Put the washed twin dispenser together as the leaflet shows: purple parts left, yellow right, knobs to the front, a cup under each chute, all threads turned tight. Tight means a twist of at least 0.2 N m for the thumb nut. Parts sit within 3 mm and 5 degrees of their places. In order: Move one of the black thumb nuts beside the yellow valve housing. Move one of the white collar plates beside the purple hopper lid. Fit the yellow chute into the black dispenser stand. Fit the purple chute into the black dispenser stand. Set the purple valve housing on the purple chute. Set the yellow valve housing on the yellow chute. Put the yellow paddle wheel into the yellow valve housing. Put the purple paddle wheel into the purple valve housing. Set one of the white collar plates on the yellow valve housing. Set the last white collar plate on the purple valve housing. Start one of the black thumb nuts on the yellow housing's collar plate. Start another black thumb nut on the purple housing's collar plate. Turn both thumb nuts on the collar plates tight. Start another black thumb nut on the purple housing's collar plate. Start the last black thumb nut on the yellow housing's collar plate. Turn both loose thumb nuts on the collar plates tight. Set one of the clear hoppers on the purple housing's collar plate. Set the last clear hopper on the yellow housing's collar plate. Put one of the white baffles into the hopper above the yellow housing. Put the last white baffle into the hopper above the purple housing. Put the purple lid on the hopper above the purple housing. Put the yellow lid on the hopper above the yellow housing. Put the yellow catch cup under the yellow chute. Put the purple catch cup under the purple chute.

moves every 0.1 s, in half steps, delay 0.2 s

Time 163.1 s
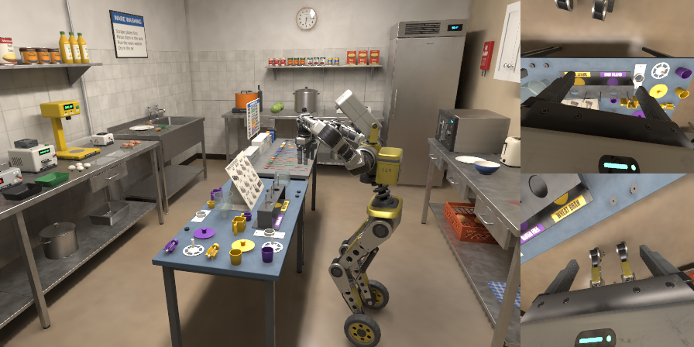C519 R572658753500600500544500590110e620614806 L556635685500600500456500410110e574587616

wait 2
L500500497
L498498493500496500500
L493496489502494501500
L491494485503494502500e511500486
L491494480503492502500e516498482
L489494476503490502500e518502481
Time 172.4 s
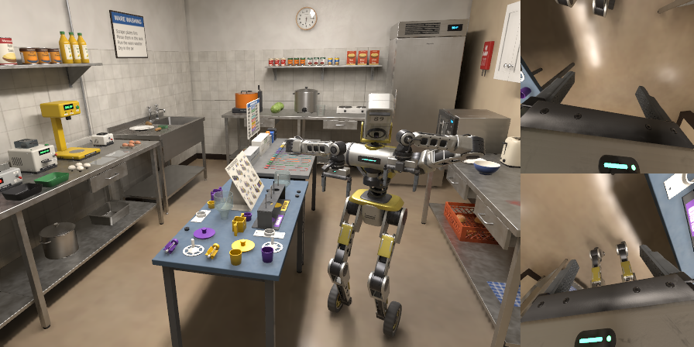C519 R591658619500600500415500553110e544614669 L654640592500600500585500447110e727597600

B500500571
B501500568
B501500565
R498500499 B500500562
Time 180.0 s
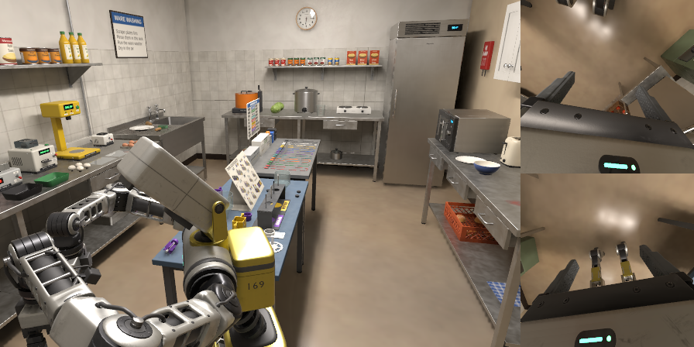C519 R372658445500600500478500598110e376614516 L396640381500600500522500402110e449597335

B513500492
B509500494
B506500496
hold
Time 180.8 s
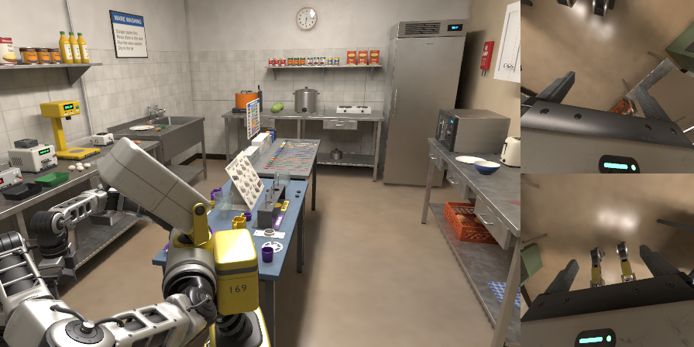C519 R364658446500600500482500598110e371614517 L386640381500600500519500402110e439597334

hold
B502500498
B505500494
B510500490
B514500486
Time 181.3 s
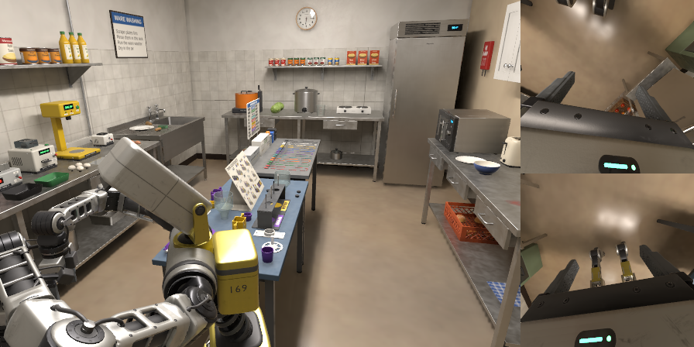C519 R363658447500600500482500598110e370614518 L385640382500600500518500402110e437597334

B518500482
B521499477
B525499473
L499500502 B529499470
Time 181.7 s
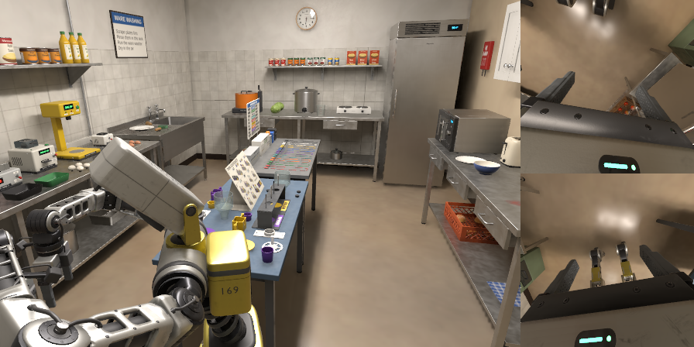C519 R357658450500600500487500599110e367614522 L375640384500600500514500401110e423597334

B533499466
B536499462
L499500502 B539499458
R500500503 B542498455
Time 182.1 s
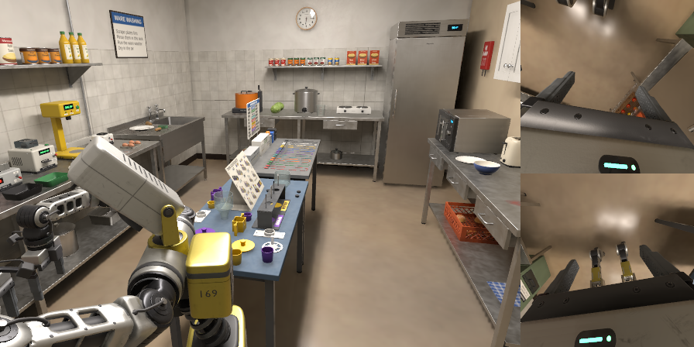C519 R342658461500600500498500600110e360614530 L353640393500600500502500400110e397597337

B546498452
B549498448
B552497445
L499500502 B555497442
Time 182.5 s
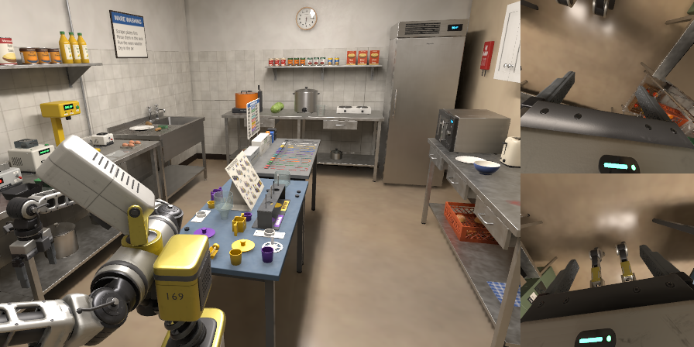C519 R327658474500600500511500599110e353614542 L329640406500600500490500401110e361597346

B557497440
B560497437
B562496434
B564496432
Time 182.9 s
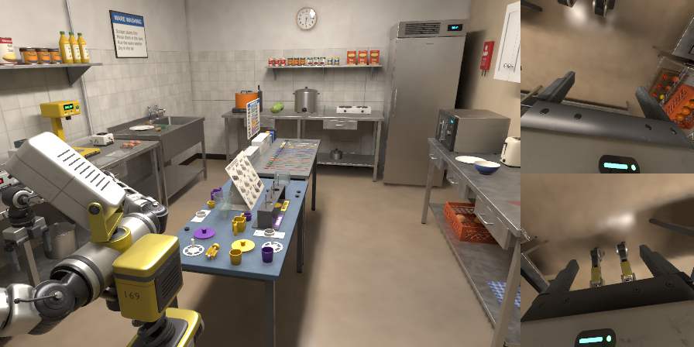C519 R309658496500600500528500596110e347614559 L299640429500600500472500404110e318597365

B566496430
B568495428
B570495427
B571495425
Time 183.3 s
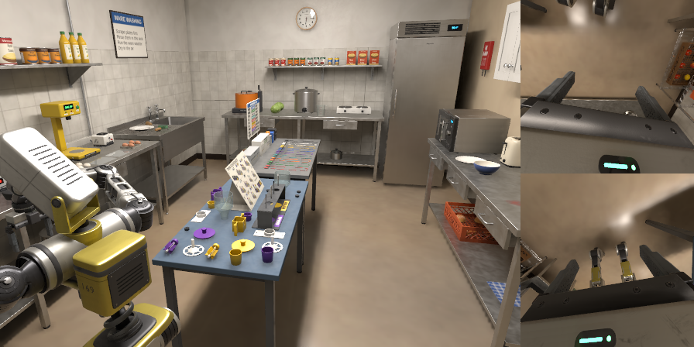C519 R293658526500600500548500588110e343614579 L269640462500600500452500412110e274597396

B572495424
B573495423
B574495422
B574495421
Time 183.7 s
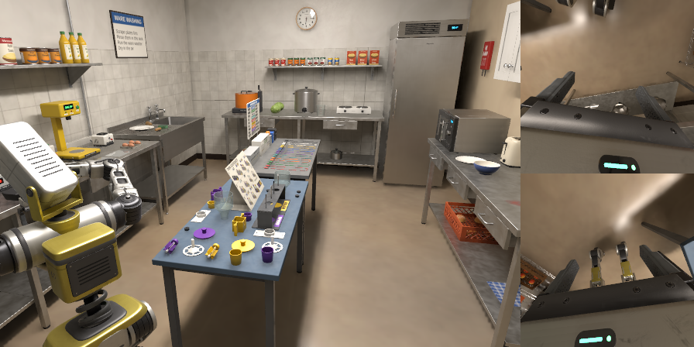C519 R283658561500600500567500574110e344614602 L245640504500600500433500425110e235597440

B574494421
R502500501 B575494421
L502500501 B575495421
B574495421
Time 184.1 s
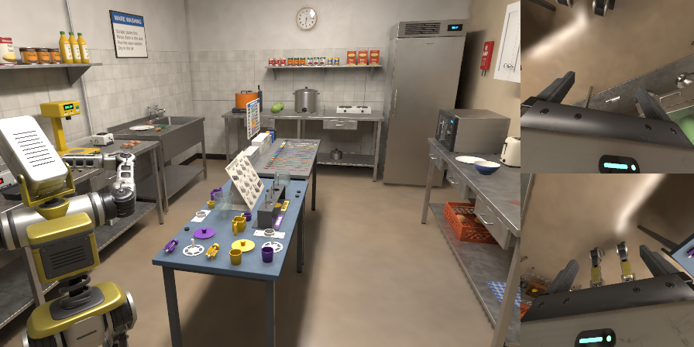C519 R282658600500600500583500556110e351614624 L231640554500600500417500444110e206597494

B574494421
B573494422
B572495424
B571496425
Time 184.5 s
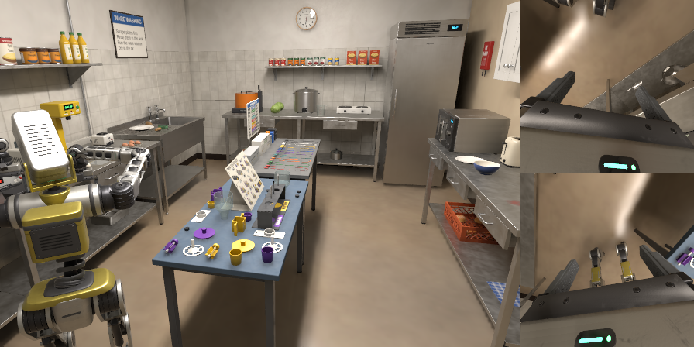C519 R290658637500600500594500534110e363614644 L230640605500600500406500465110e190597553

B570496426
B569495427
B567495429
B565496431
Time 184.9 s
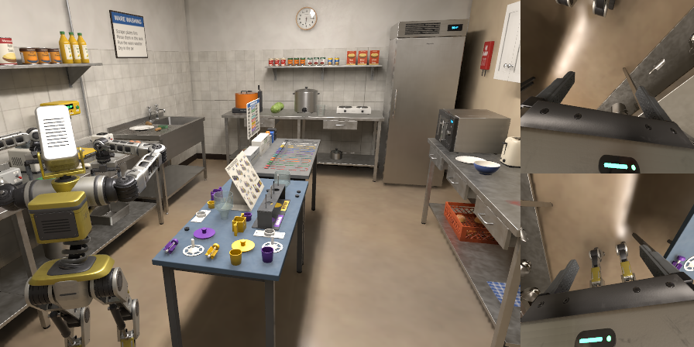C519 R308658674500600500600500509110e379614660 L242640658500600500400500490110e189597610

B563497434
B561497436
B558497439
B555497441
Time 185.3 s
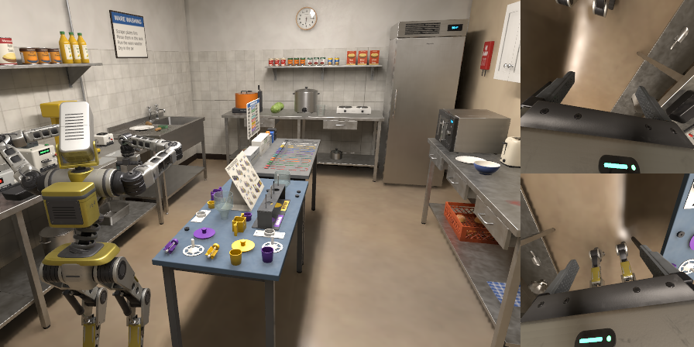C519 R326658696500600500600500491110e395614671 L258640693500600500400500508110e200597661

B553497444
B550497447
B547498450
R498500499 B544498454
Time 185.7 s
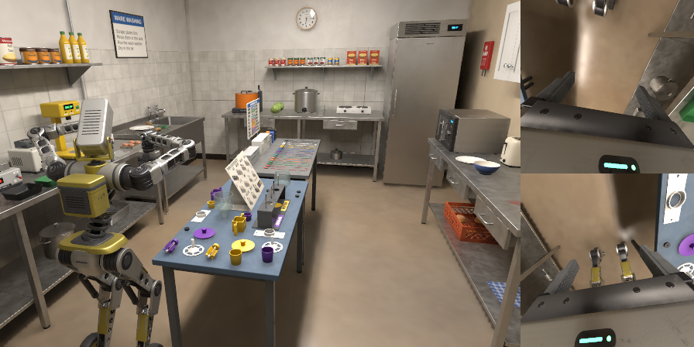C519 R348658715500600500596500473110e411614678 L280640723500600500403500526110e216597701

B541499457
L498500499 B537499461
B533499464
B530499468
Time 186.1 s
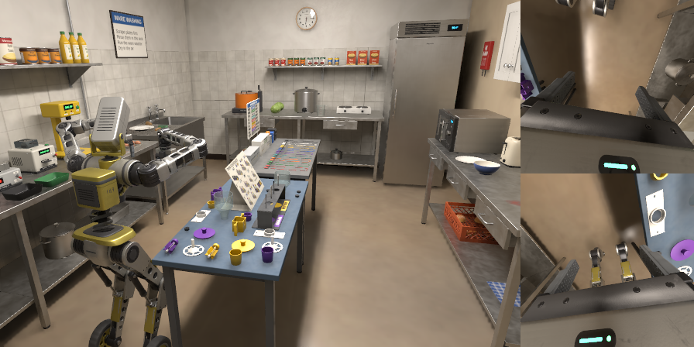C519 R367658726500600500592500460110e423614681 L301640744500600500408500539110e234597730

B527499472
B523499476
B519500480
B515500484
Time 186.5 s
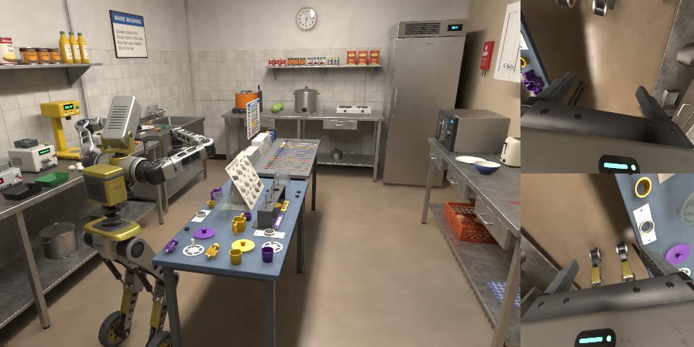C519 R381658733500600500588500452110e432614682 L316640757500600500412500548110e247597748

R497500500 L497500500 B511500489
B507500493
hold
R500498500
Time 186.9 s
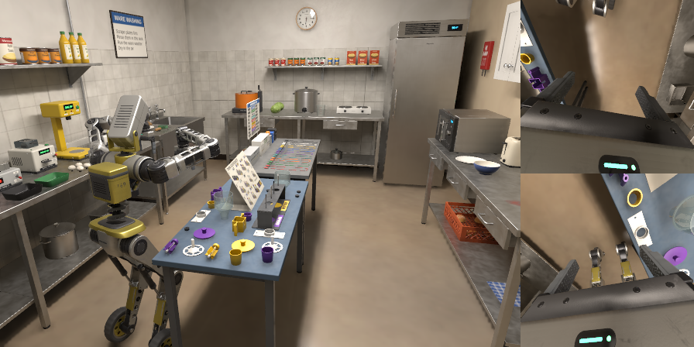C519 R387658735500600500585500448110e435614682 L324640762500600500414500552110e253597755

hold
hold
hold
B501500497
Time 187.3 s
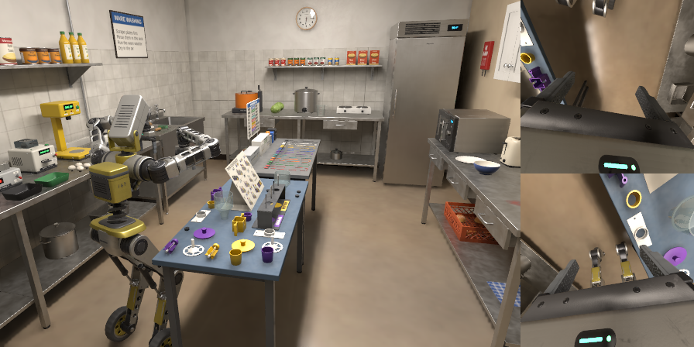C519 R387658735500600500585500448110e435614682 L324640762500600500414500552110e253597755

B503500485
B507500471
B509500466
B507500473
L500500500 B503500487
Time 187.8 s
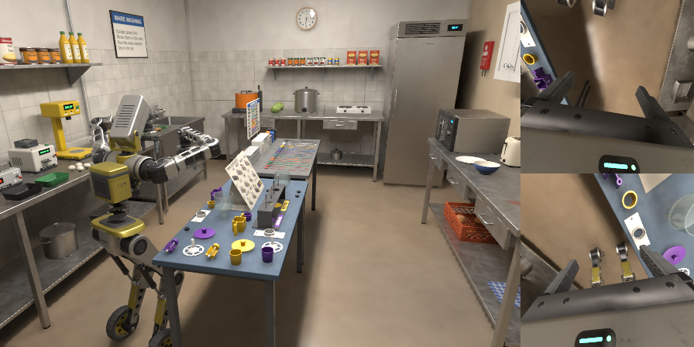C519 R393658733500600500582500443110e438614677 L331640764500600500418500557110e262597762

B500500490
B499500481
B499500467
B500500455
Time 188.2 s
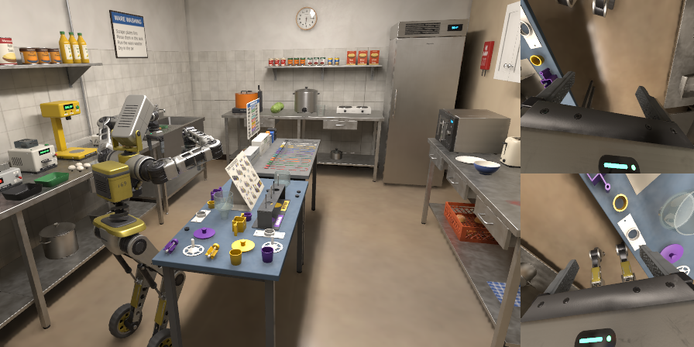C519 R397658730500600500579500439110e439614671 L337640764500600500421500561110e267597765

R501500498 B500500444
R501500498 B500500436
L501500498 B500500430
R501500498 B500500427
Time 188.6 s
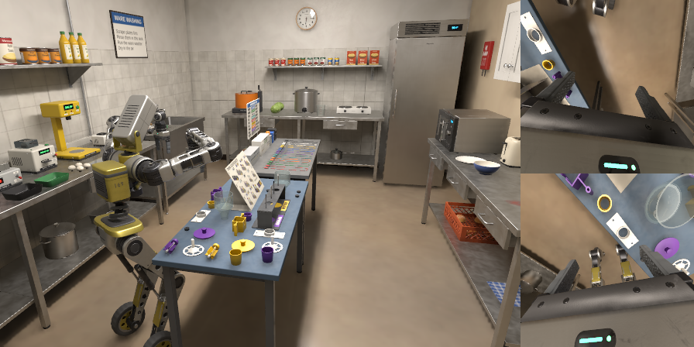C519 R407658719500600500569500428110e440614652 L353640761500600500431500572110e285597773

B500500426
B500500427
B500500430
B500500436
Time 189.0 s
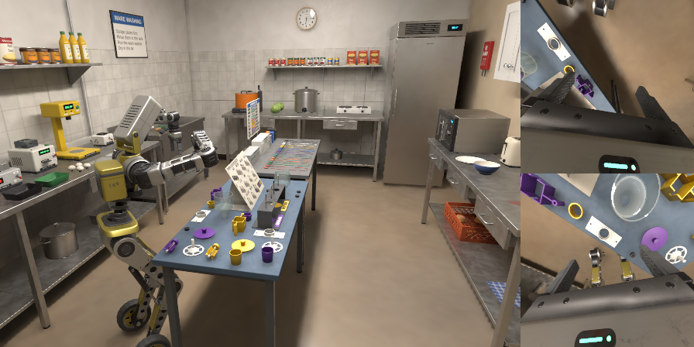C519 R418658699500600500551500414110e435614627 L375640752500600500448500586110e312597779

B500500444
B500500454
R499500502 B500500465
B500500478
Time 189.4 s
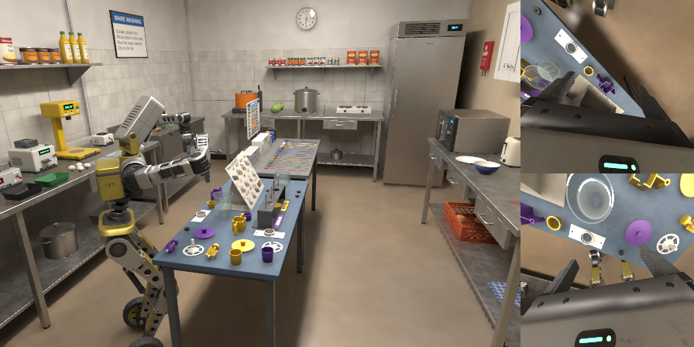C519 R424658681500600500534500406110e428614608 L392640742500600500465500594110e333597780

L499500502 B500500490
R500500503
L499500502
hold
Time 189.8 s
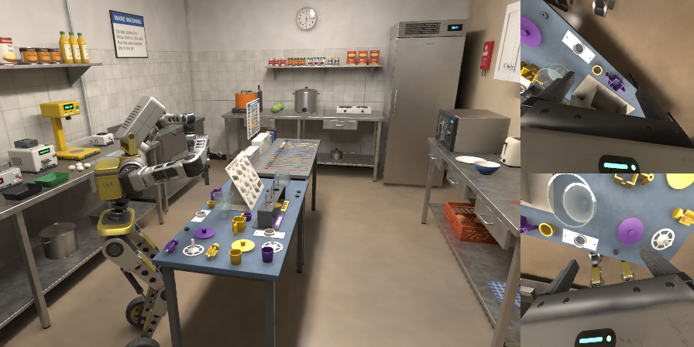C519 R425658675500600500529500404110e426614604 L396640738500600500471500596110e338597779

hold
R492514497 L508514506500494500500
R486534492 L516532515500484500500
R476556486 L524556527500474500500
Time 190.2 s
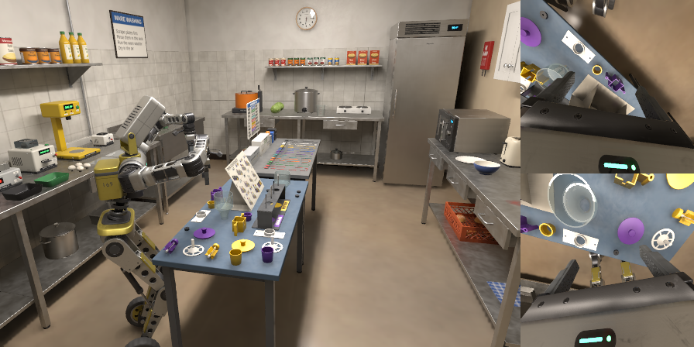C519 R425658676500600500529500404110e426615604 L396640738500600500470500595110e338597780

R466574481500500500460 L534574535500468500476
R458590479500500500460 L539584541500462500500
R453596476500500500460 L542588544500456500500e519524505
R450598476500500500480 L544590545500454500500e522522502
